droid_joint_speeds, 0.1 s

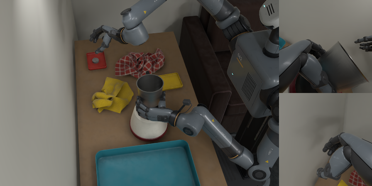R joints 130 59 -120 83 -107 79 -38, 698 -257 358, 68 -4 -73, 7 -99 12, 48, tips 17 14 123, 26 79 124, 6 79 124, -13 40 66. L joints 9 17 -28 130 25 -44 85, 531 -36 226, 13 -98 -14, -99 -13 3, 90, tips 16 24 117, 27 -83 125, 6 -82 126, -16 -83 121. Torso joints 590. Camera 769 745 1241, -16 -62 -77, -97 24 1

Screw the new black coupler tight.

[0.00, 0.00, 0.00, 0.00, 0.00, 0.00, 0.00, 0.50, 0.000, 0.000, 0.000, 0.000, 0.000, 0.000, 0.000, 0.000, 0.000, 0.000, 0.000, 0.000, -0.07, -0.02, -0.01, -0.07, 0.04, 0.15, -0.05, 0.22, 0.000, 0.000, 0.000, 0.000, 0.000, 0.000, 0.000, 0.000, 0.000, 0.000, 0.000, 0.000, 0.000]
